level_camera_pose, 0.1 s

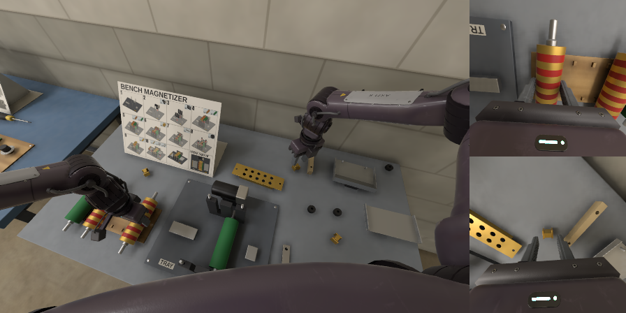R 256 624 432, 0 100 0, 93 0 37, 37. L -320 647 204, 0 100 -1, -95 0 31, 48. Base. Camera 1507, 0 81 59, 100 0 0
R564656358500600500593500537037 L420662301500600499405500531048 B500500500

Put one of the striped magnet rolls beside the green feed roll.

L423651301506600499405506530038
